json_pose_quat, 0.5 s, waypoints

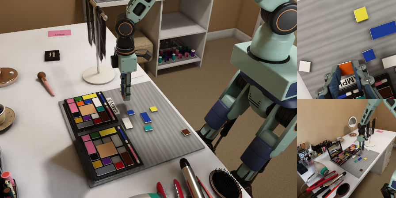R 498 -200 69, -1 -1 -100, 12 99 -1, 26. Base. Camera 832 635 732, -37 -70 -61, -90 43 5
{"arm": {"position": [0.498, -0.200, 0.069], "rotation": [0.004, -0.060, -0.998, 0.003], "gripper": 0.026}, "base": [0.000, 0.000, 0.000]}

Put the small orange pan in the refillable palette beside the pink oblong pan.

{"arm": {"position": [0.628, -0.073, 0.067], "rotation": [0.001, -0.016, -1.000, 0.002], "gripper": 0.024}}
